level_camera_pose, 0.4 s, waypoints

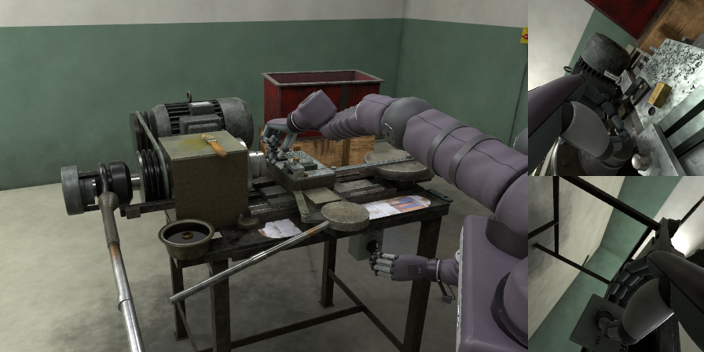R 364 758 1181, -37 21 91, -92 0 -38, 40, tips 15 15 139, 21 69 141, 4 69 140, -12 70 136, -27 73 121. L 28 464 1280, -40 91 8, 33 22 -92, 0, tips 16 -30 139, 15 -52 140, 6 -35 79, -9 -32 70, -22 -32 62. Camera 1439, 0 38 93, 100 0 0
R591689545463521591408500462040t500500500i500500500m500500500r500500500l500500500 L507616570460591508533522408000t500500500i500500500m500500500r500500500l500500500

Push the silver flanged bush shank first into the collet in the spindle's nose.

R591689545463521591407500462040m500499500 L507619569461592508533522408002t499502500i499496501m500500501r500500501l500500501
